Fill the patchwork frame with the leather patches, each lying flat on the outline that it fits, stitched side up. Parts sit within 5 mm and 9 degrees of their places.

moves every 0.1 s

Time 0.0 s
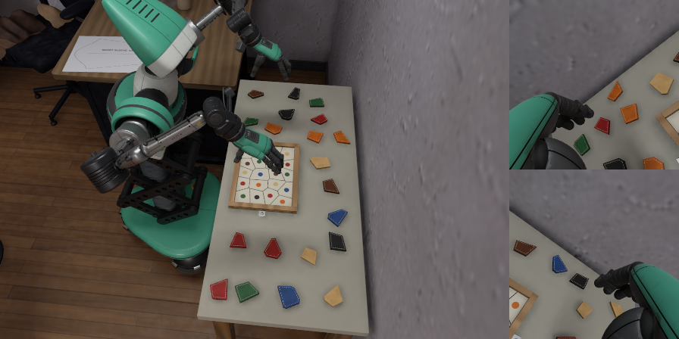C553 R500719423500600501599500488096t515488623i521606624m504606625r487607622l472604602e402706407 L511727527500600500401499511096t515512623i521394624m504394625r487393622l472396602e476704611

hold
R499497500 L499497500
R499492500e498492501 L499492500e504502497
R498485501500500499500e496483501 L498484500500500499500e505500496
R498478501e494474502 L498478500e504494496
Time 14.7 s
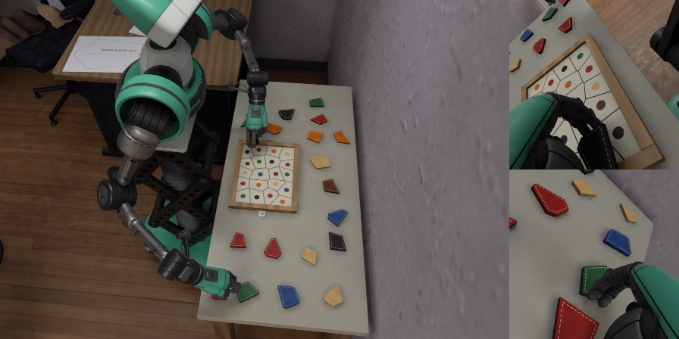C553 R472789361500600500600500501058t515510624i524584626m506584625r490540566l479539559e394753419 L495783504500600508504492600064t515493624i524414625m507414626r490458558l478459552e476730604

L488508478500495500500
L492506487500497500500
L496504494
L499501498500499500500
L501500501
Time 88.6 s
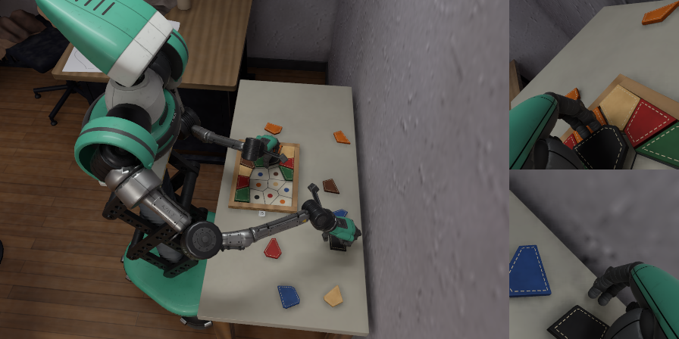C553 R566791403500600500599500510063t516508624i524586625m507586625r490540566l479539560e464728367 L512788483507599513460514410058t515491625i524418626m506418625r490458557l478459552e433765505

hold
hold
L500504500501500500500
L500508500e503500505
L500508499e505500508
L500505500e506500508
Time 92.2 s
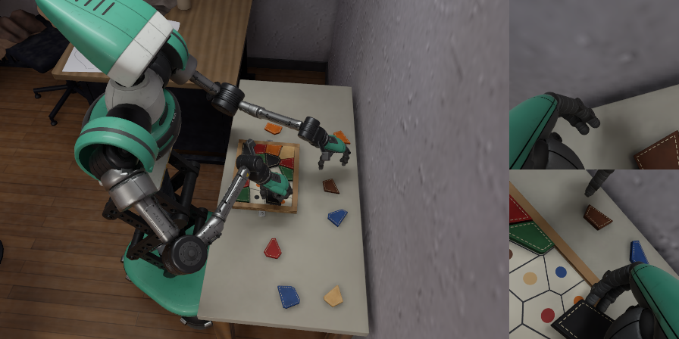C553 R511782439487599498598513514043t514517624i523576625m506576625r490542557l478541552e454732359 L567781471500600500404500471069t515495625i524412626m506411625r490460566l479460559e474744514

R464510526500499504500
R476509517500499503500e502506508
R486507511500499502500
R494504504
L500499500
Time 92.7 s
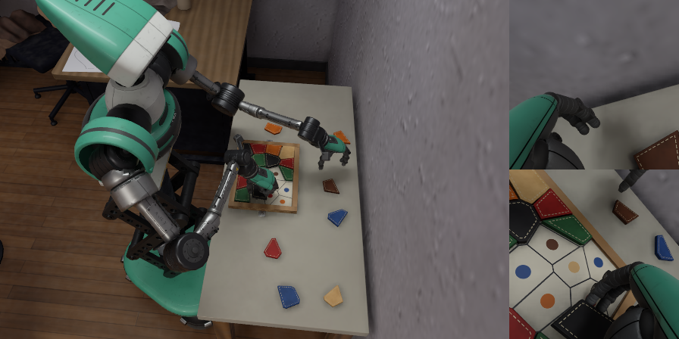C553 R502786446483599498597517515043t514517624i523576625m506576625r490542557l478541552e454736363 L567781471500600500404500471069t515495625i524412626m506411625r490460566l479460559e474744514

R499500500
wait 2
R499503499499501501500
R498508499499502501500
R498511500
R498510500
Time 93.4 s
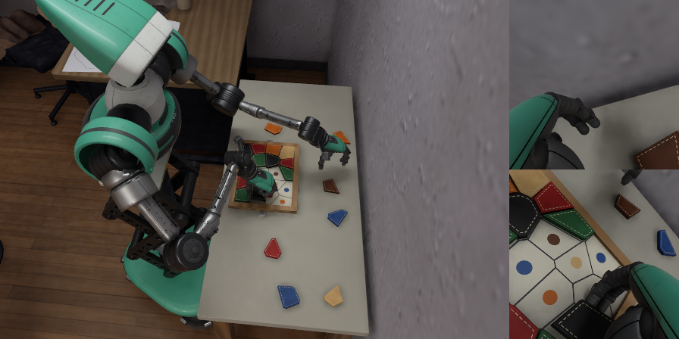C553 R501789445482598497597518513043t514517624i523576625m506576625r490542557l478541552e454737363 L567781471500600500404500471069t515495625i524412626m506411625r490460566l479460559e474744514

R499507500
R500505500t501507499
R500502500
R499500499
hold
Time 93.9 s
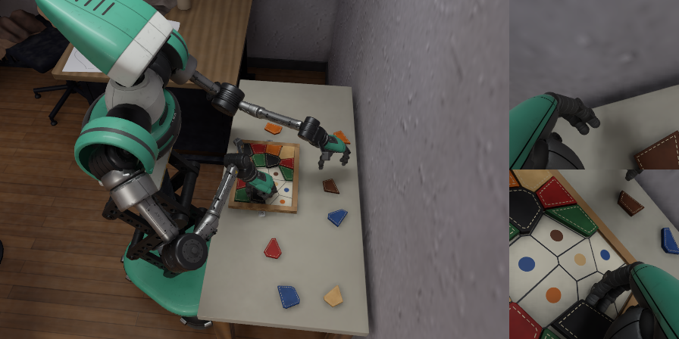C553 R501791445482598497598518513043t514517624i523576625m506576625r490542557l478541552e453738363 L567781471500600500404500471069t515495625i524412626m506411625r490460566l479460559e474744514

hold
hold
L499506493500501500500t500496500i500503500m500504500
L498512484i500501500m500502500r500500499
L497520475t500499500r499500500
L498522471t500499500m500501500
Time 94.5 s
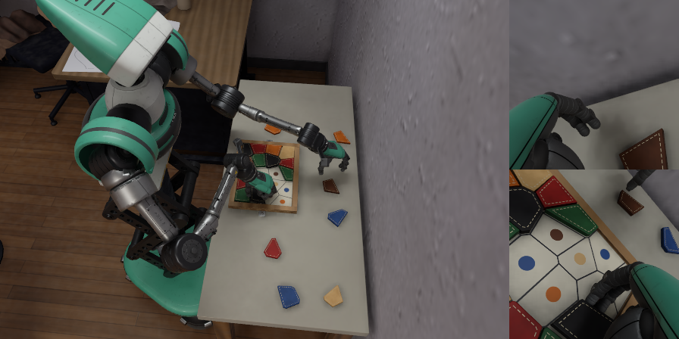C553 R501791445482598497598518513043t514517624i523576625m506576625r490542557l478541552e453738363 L566784467500600500404500472064t515492625i524413626m506414625r490460566l479460559e474744511

L498519476t500495500i500502500m500503500r500500499l500500499
L498512484t500501500i500498500m501500500r501500500l500501500
L499506493t500496500i500501500m500502500r500500499
Lt499501500i500501500m501500500r500500501
L500499500m500501500
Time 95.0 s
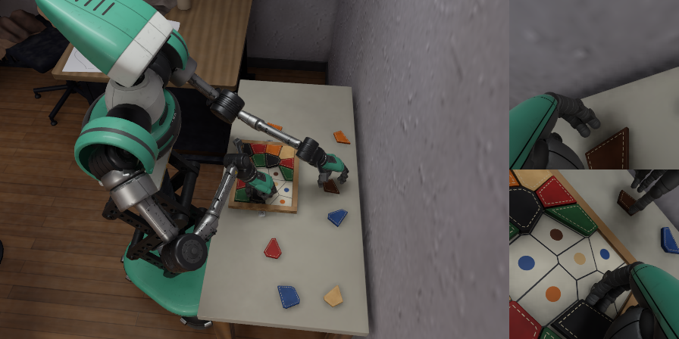C553 R501791445482598497598518513043t514517624i523576625m506576625r490542557l478541552e453738363 L566791458500600500404500472061t515490625i524413626m506415625r490460565l478461559e474743505

Lt500502500m500499500
hold
Rt500504500i500498500m500498500 L499503499t500496500i500503500m500505500
Rt500499500i500499500m500499500 L499508497500501500500t500496500m500505500
R500499500i500501500m500501500 L499512497i500503500m500505500
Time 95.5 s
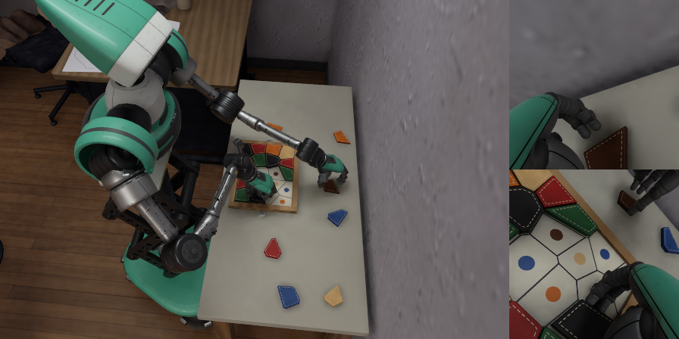C553 R501791445482598497598518513044t514516624i523576625m506576625r490542557l478541552e453738363 L565792458500600500404500472056t515488625i524417626m506419625r490460566l478461559e474744505

Rt500499500i500502500m500502500 L500510498t500496500i500504500m500505500
R500496500t500498500i500503500m500503500 L500506500i500504500m500505500
R500490500500499500500t500497500i500503500m500503500 L500502500t500496500i500505500m500505500
R501484496t501492500i500508500m500508500r500499502l500500502 Lt500496500i500505500m500505500
R503481488500499500500t501491500i500510500m500509500r500499504l501497503 Lt500496500i500506500m500505500
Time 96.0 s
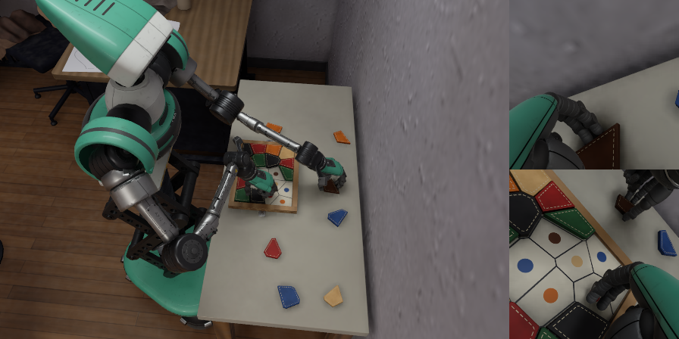C553 R501787445482598497597518514053t514512624i524580625m506581625r490542558l478541552e453737363 L565795458500600500404500472045t515484625i524423626m506425625r490460566l478461559e474744504

R506480475500498499500l501498504 Lt500501500i500506500m500501500
R510480461501497498500m500504500l500499502 Li500507500m500499500
R513484449501496497500r500500502l500500502 Lt500496499i500502499m500502499
R515490442501496497500r500500502e471469461 Lt500489499i500502499m500505499r500500497l501499498
R516495438500495497500l501500502
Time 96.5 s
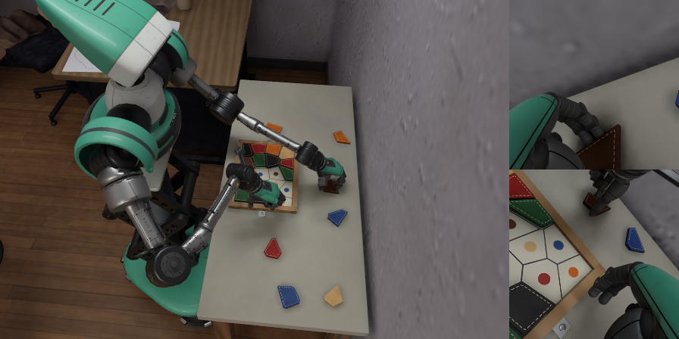C553 R506779425486599497597514519068t515505624i524588625m506588625r490541562l478539557e444726348 L565795457500600500404500472043t515484625i524427626m506427625r490460566l478461559e474744504

R517498437500495496500r500500502 Lt501491499i499503499m500504499r500500497l501499497
R517503437501495496500r500500502l501500502 L500498500i499504499r500500497
R517509437501496497500r500500502 L500493500r500500497l500500498
R517513436501496497500r500500502 L495487501r500500497l500500498
R517514437501496497500l500500501 L488483504500500499500
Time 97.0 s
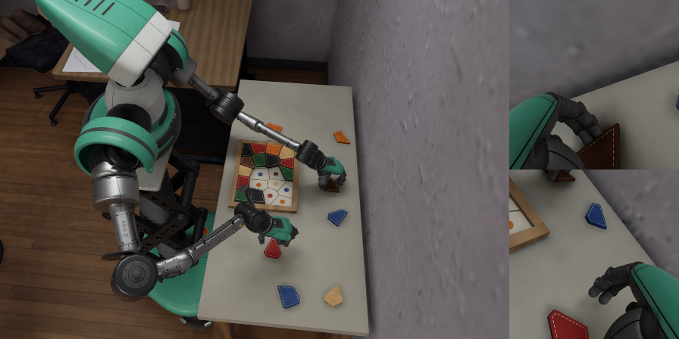C553 R515782393492600498596509527068t515505624i524588625m506588625r490541565l479539559e430714337 L565793457500600500404500472042t515483625i523426625m506427625r490460561l479460555e474744504

R517513437501496496500 L475481508501499498500r500499497l500499498
R517513437501495496500 L462479511501499496500e481520529
R515512442501495496500 L450479513502499495500e480518540
R512511451501496496500 L441480515502499495500e476517542
R509509465500497497500 L437487516502499496500t500492499r499499499l500499499e467519534
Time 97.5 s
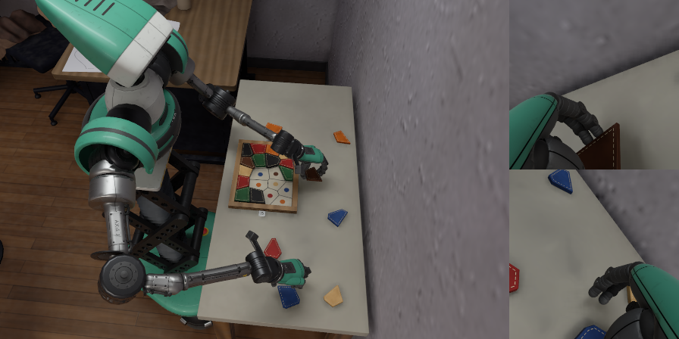C553 R523788364498600500594502534068t515505624i524588625m506588625r490541566l478539560e425710335 L546783463508600502405508471042t516483625i523426625m506427625r490459558l478459553e464753520

R505508477500497498500 L436498517501498496500e460519530
R503505489 L441506515501498496500e462515527
R501503496 L450510513502498496500e468510524
L464510509502499497500
R500500500 L477509506501499498500
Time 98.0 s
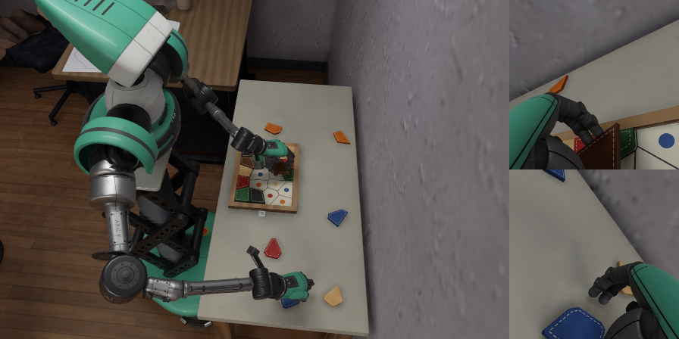C553 R525790358500600500593500536068t515505624i524588625m506588625r490541566l478539560e426711335 L519785470515599505406516469042t515483625i523426625m506427625r490458557l478458552e447759533

L488506503501500499500
L495503501
hold
hold
hold
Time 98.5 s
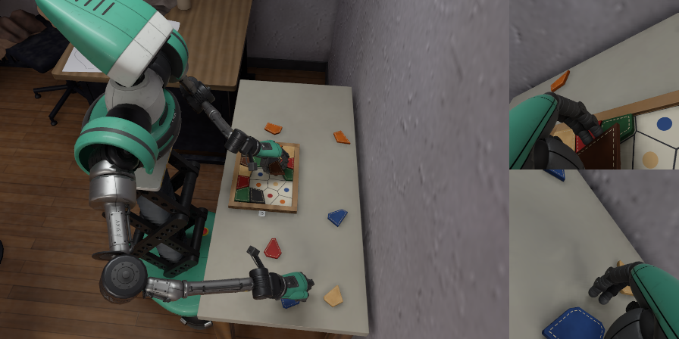C553 R525790357500600500593500536068t515505624i524588625m506588625r490541566l478539560e426711335 L516786470516599505406517469042t515483625i523426625m506427625r490458557l478458552e445760534

L498504498502502501500
R500499500 L497508496503504502500
L497510497
L499510499
L499508500
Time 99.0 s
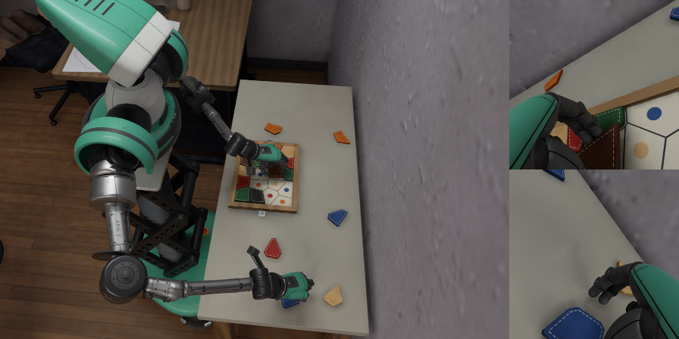C553 R525790357500600500593500536068t515505624i524588625m506588625r490541566l478539560e426711335 L515790469515599508405516473042t515483625i523426625m506427625r490458557l478458552e445760534

L500505500
L501502501
L501501502
L501500502
hold
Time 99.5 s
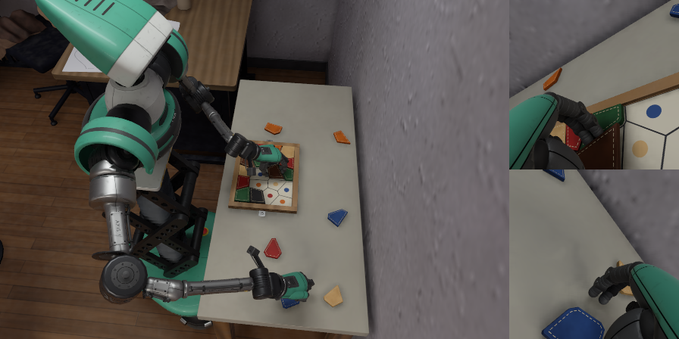C553 R525790357500600500593500536068t515505624i524588625m506588625r490541566l478539560e426711335 L516791470515599507405516473042t515483625i523426625m506427625r490458557l478458552e444760534

hold
hold
R498506499t500505500i500495500m500495500 L500499500t500496500i500502500m500502500
R496512497500501500500 Lt500499500i500501500m500501500
R496514497t500505500i500495500m500495500 Lt500501500i500499500m500499500
R499509498t500504500i500495500m500495500 L500498500t500501500i500498500m500498500
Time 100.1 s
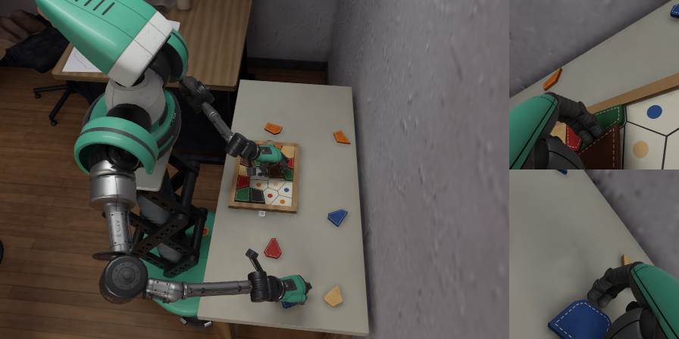C553 R524794357500600500593500536058t515510624i523583625m506583625r490541566l478539560e426712335 L516791470515599508405516473044t515485625i524425625m507426625r490458557l478458552e444760535

R500505500t500504500i500495500m500495500 L500493500t500502500i500497500m500497500
Rt500504500i500495500m500495500 L500487502t500503500i500497500m500497500
Rt500504500i500495500m500495500 L500482508500503500500t500508500i500492500m500491500r500501502l500501502
Rt500504500i500495500m500495500 L500480518500506501500t500512500i500487500m500486500r500501504l501502505e502492522
Rt500499500i500499500m500495500 L501481531500509502500t500514500i500484500m500484500e498485539
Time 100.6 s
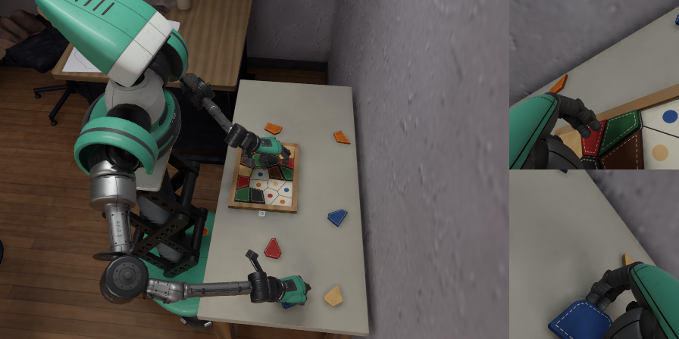C553 R524795357500600500593500536049t515513625i524577626m506578625r490541566l478539560e426713335 L516784474514599507404515478066t515494625i524414626m507414626r490459560l478460555e445759538

R499501500500500500500t500503500i500499500m500499500 L501483543499512503500t500509500l500500503e492478552
Rt500508499i500497499m500498499r500500497l501500498 L501493554499515504500r500500502l500500502
R499500500 L501504560499517504500r500500502
R500496500t501509499m500497499r500500497l501500497 L501511563499518504500
R500491501i500496500m500496500r500500497l501500497 L501513563499517504500r500500502l501500501
